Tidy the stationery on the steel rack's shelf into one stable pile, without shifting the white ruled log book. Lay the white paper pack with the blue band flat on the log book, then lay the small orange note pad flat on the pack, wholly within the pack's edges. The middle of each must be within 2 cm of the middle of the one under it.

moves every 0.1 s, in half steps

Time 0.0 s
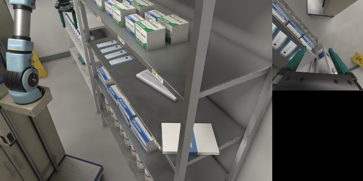C538 R393634592500600501406500534080e382552504

R499498498
R499500498
R500506500e500508500
R502514499e500518500
R502522499e500526500
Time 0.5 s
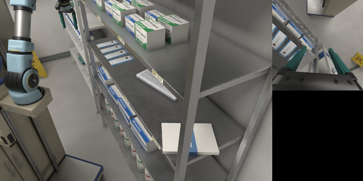C538 R393636592500600501406500534080e382553505

R499528498e500530500
R499536498e500536500
R499544498e500540500
R500550500e501542502
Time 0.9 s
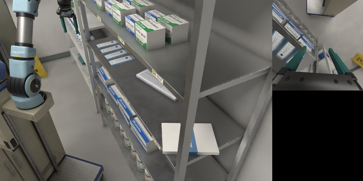C538 R393644592500600501406500534080e382561505

R500546500e501542502
R501540497e500540500
R501536497e499540498
R499538498e500540500
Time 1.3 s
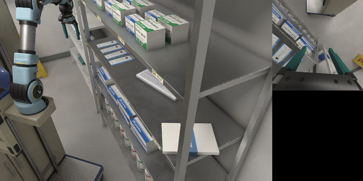C538 R393654592500600501406500534080e382570505

R500540500e500540500
R502538499e500540500
R499538498e500540500
R499538498e500540500
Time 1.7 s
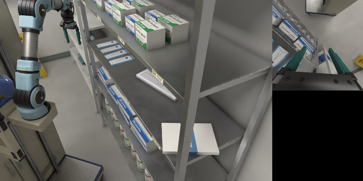C538 R393662592500600501406500534080e382579505

R499536498e500540500
R502540499e500540500
R502540499e500540500
R499538498e500540500
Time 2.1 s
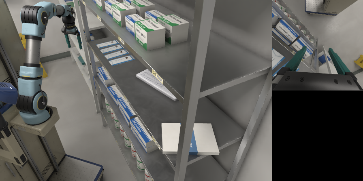C538 R393672592500600501406500534080e382587505

R499536498e499540498
R500540500e500542500
R500540500e500542500
R501538497e500540500
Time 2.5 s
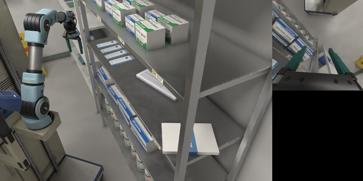C538 R393680592500600501406500534080e382596505

R501538497e500540500
R500538500e500540500
R500540500e500540500
R499536498e500540500
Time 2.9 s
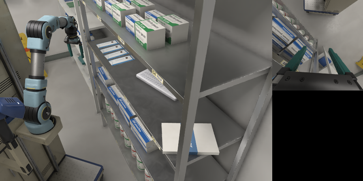C538 R393688592500600501406500534080e382605505

R499538498e500542500
R500540500e500542500
R500540500e500542500
R501540497e500540500
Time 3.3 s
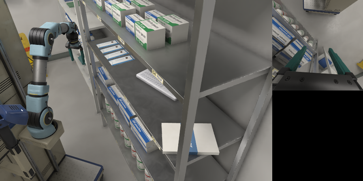C538 R393698592500600501406500534080e382614505

R501540497e500540500
R500540500e500540500
R500536500e500540500
R499536498e500540500
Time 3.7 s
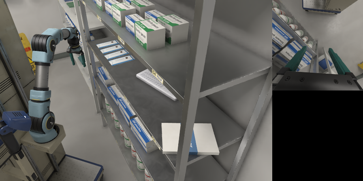C538 R393707592500600501406500534080e382623505

R499534498e499540498
R500528500e499540498
R500518500e499530498
R500512500e500516500
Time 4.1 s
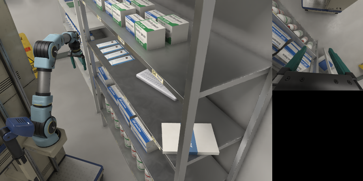C538 R393713592500600501406500534080e382631504

hold
hold
hold
hold
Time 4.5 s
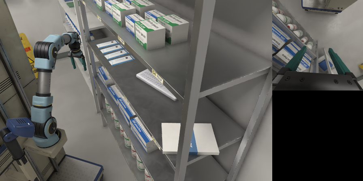C538 R393714592500600501406500534080e382632505

R514496482505504497500
R530494465510508493500
R550488442514512489500
R569488422522516485500
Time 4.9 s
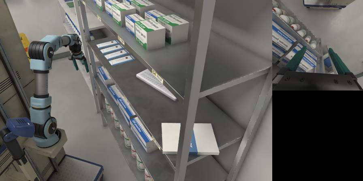C538 R401713583507599509409502541080e380627495

R580484408527520482500
R585482401529522481500
R589482399530522479500
R591484400530524479500
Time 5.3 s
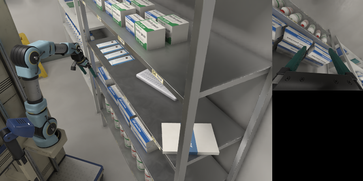C538 R420709562524593529417504556080e374618469

R593486399528524480500
R592488402528524480500
R592488402525526479500
R593490399523526480500
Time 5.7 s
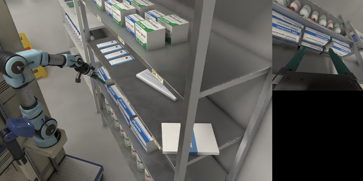C538 R440707541543581540430502571080e366617450

R592492397522524481500
R591494395520524481500
R590494392517524480500
R587494391514524480500
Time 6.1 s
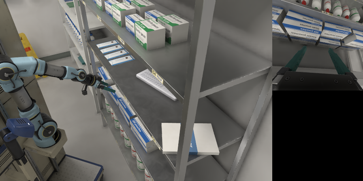C538 R460706518561567542443500582080e360618443

R582494386512520479500
R575494381506518477500
R568492375500518478500
R562492372494516478500
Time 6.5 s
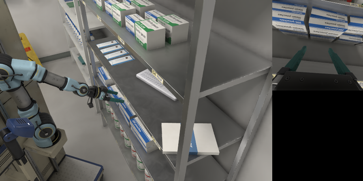C538 R476705492576554536455505589080e358618445

R553492367487514478500
R544488363481512476500
R537486362477512476500
R530488361473510477500
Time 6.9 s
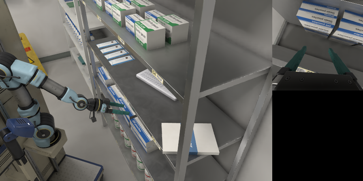C538 R485703462587544522465525590080e359618447

R527486360469508477500
R525480361464506477500
R526476362459504475500
R528470366455502475500
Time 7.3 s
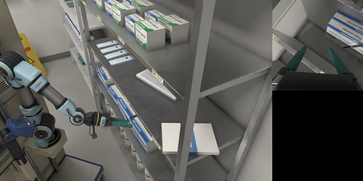C538 R491698432594532509474555580080e366617449

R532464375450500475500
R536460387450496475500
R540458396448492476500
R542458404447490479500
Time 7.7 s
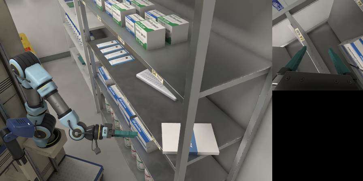C538 R499690408598517504483584551080e382618449

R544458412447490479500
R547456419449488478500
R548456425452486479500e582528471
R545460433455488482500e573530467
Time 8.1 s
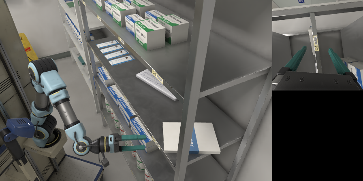C538 R509681391599505509494599515080e401623444

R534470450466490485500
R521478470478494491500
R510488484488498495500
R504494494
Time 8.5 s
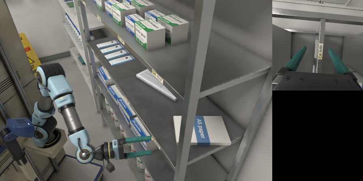C538 R513677385599501513499600500080e410627440

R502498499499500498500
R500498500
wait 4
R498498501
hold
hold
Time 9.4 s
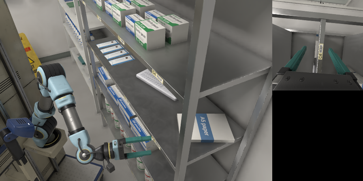C538 R513677385599500513500600500080e410627440

hold
R504478500498498505500
R511456499497494512500
R526432503496492524500
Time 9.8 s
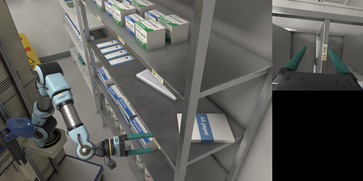C538 R515671385598507516493600499080e408626441

R550420511493492532500
R579432526494494534500
R602458539497498530488
R596480542498500523500
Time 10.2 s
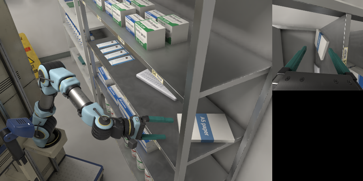C538 R533658392593530519470595494075e411627444

R577490536500502518474
R561496528500502513500
R555498526500502509477
R550498525499504507500
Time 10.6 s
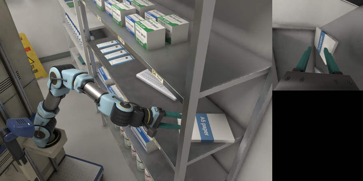C538 R545658397590539518462592494045e421632446

R550498525497504508480
R555498526497504508500
R559500529497506508494
R554500529496506506500
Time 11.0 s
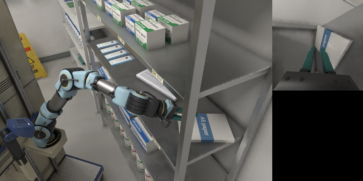C538 R559658405588546514455589494023e429638448

R545500523497506504500
R527498514
R510498506
R500496500500500500500
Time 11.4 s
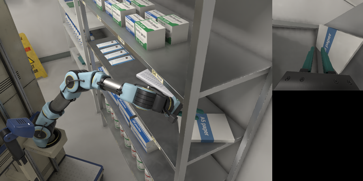C538 R564658407588547512454588494023e434642449

hold
hold
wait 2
R499512498
R497528499
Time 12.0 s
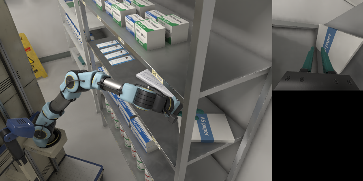C538 R564658407588547512454588494023e434642449

R498538501
R498540501
R498540501
R496532500
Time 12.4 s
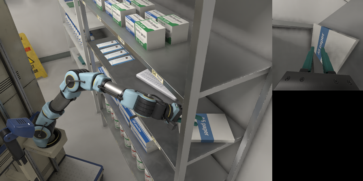C538 R564668407588547512454588494023e434642451

R480516501
R460508500
R446508500
R439508499
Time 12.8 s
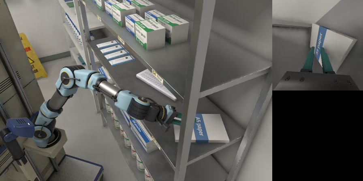C538 R557669407588546511455589494021e428637452

R435508499
R433508499
R433508499
R433508499
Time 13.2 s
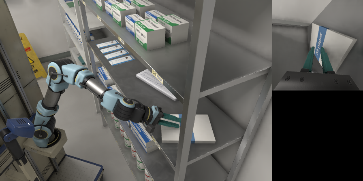C538 R543669407588545511455589494021e416629454

R435508499
R434508497
R442506499
R451506500
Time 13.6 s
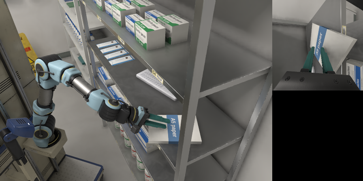C538 R530669406588545511455589494022e404624453

R470496499
R480482496501498502500
R464472491505494491500
R435470481507492479500
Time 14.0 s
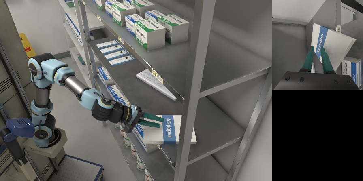C538 R523666405589544514457590494023e398622452

R414482475509492469500
R409494473509494464512
R423510475507498468500
R444524476504500471524
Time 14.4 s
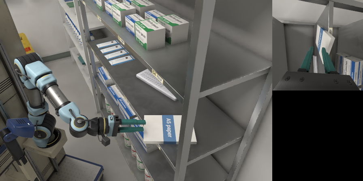C538 R505665400596521519479598499034e386619448

R461536479503504474500
R473540482500506478512
R481538485500508482500
R487532486500508487500
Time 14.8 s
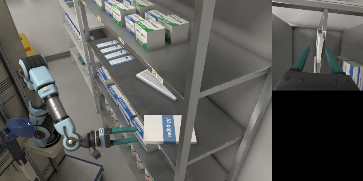C538 R499672396599505516495600500055e392620446

R494520492500504491500
hold
R500502500500500500500
hold
hold
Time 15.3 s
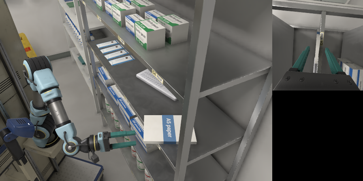C538 R498676394599500513500600500055e396621446

hold
R516500501500500500495
R535500503500500500484
R546502507
R547500506500500500485
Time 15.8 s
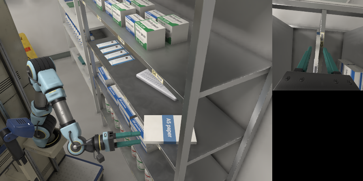C538 R503676395599500513500600500040e400623446

R545500505
R538500504
R521498503
hold
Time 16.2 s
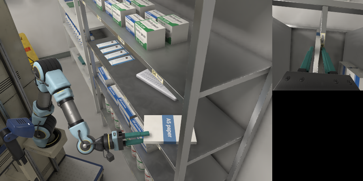C538 R512676396599500513500600500029e405625447

hold
R497498499500500500470
hold
hold
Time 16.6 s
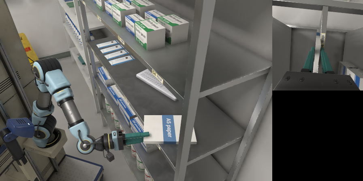C538 R512676396599500513500600500016e405624447

hold
R500500500
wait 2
R499482507
R500466522500498500500
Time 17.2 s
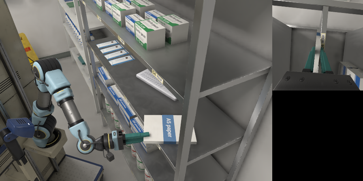C538 R512676397599501513499600500016e404624447

R497458562499490498500
R495462598502484495500
R495468618504480494500
R496474624503480496500
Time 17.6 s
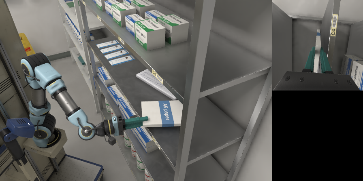C538 R511668415597501523499600500016e391620450

R496482624501480497500
R495486627501480497500
R494494625501480497500
R494494625503480496500
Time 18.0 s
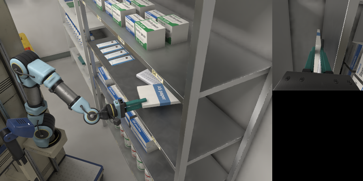C538 R510666442593501536499600499016e381618451

R495498622503482496500
R495498614501484497500
R495498589501486497500
R496498560501490497500
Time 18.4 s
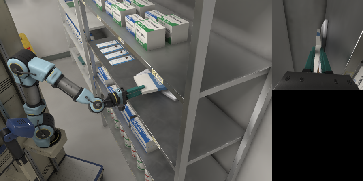C538 R509666466588501547500600499016e379618453

R499498530
R499498512
hold
R500496500504500498500
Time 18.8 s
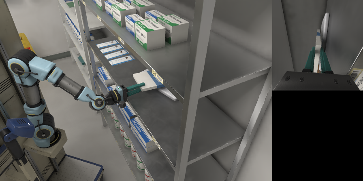C538 R509667471587501549500600499016e379618453

hold
hold
R499496498503500496500
hold
R500500500
